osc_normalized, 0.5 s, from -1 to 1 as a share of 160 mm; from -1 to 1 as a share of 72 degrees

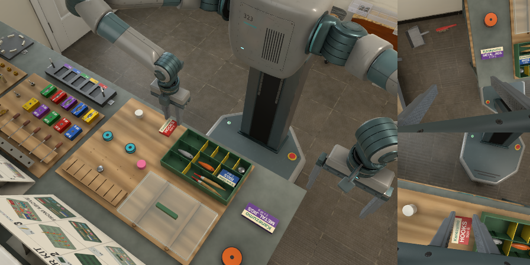R 421 -165 73, -2 -1 -100, -7 100 0, 41. L 493 422 259, 0 0 -100, 0 -100 0, 128. Base. Camera 975 352 1053, -46 -34 -82, -57 82 -1

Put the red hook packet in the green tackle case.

[0.365, 0.255, 0.165, -0.090, 0.167, 0.588, 0.45, 0.002, 0.001, -0.001, 0.000, 0.000, 0.000, -1.00, 0.000, 0.000, 0.000]
